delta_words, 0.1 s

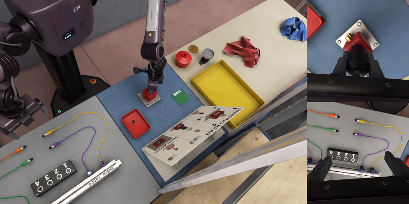R -330 761 256, 0 100 0, 60 0 80, 110. L 118 956 538, 0 100 0, 14 0 99, 36. Base. Camera 1061, 12 90 43, 99 -13 0

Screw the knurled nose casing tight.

R right 0 tipaway 0 L left 1 down 1 cw 14 close 10 B500500500
